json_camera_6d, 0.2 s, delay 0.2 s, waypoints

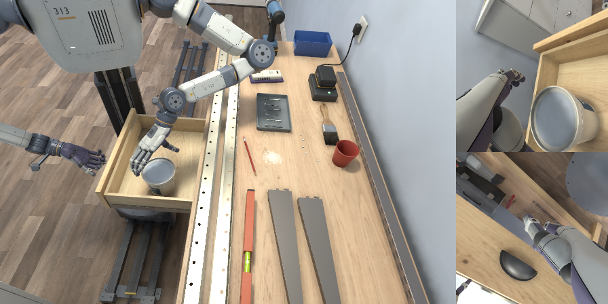R -508 14 1042, 96 -16 -23, 28 61 74, 0, tips 64 95 80, 23 80 105, 5 84 111, -13 78 106, -32 69 91. L -240 34 904, 12 81 58, 79 -43 45, 96, tips 15 32 111, 21 -125 111, 4 -126 112, -13 -126 109, -29 -121 88. Base. Camera 1602, 4 -63 -78
{"right": {"position": [-0.508, 0.014, 1.042], "rotation": [-0.019, 0.778, -0.628, 0.281, 0.607, 0.744], "gripper": 0.000, "thumb": [0.064, 0.095, 0.080], "index": [0.023, 0.080, 0.105], "middle": [0.005, 0.084, 0.111], "ring": [-0.013, 0.078, 0.106], "little": [-0.032, 0.069, 0.091]}, "left": {"position": [-0.240, 0.034, 0.904], "rotation": [-0.608, -0.399, 0.686, 0.785, -0.431, 0.445], "gripper": 0.096, "thumb": [0.015, 0.032, 0.111], "index": [0.021, -0.125, 0.111], "middle": [0.004, -0.126, 0.112], "ring": [-0.013, -0.126, 0.109], "little": [-0.029, -0.121, 0.088]}, "base": [0.000, 0.000, 0.000]}

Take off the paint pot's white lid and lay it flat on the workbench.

{"right": {"position": [-0.508, 0.014, 1.042], "rotation": [-0.012, 0.774, -0.633, 0.288, 0.608, 0.739], "gripper": 0.000, "thumb": [0.064, 0.096, 0.079], "index": [0.023, 0.080, 0.104], "middle": [0.004, 0.084, 0.111], "ring": [-0.013, 0.078, 0.106], "little": [-0.032, 0.069, 0.091]}, "left": {"position": [-0.239, 0.038, 0.908], "rotation": [-0.622, -0.403, 0.671, 0.775, -0.438, 0.456], "gripper": 0.096, "thumb": [0.016, 0.032, 0.111], "index": [0.021, -0.125, 0.111], "middle": [0.004, -0.126, 0.112], "ring": [-0.012, -0.125, 0.110], "little": [-0.029, -0.120, 0.089]}, "base": [0.000, 0.000, 0.000]}
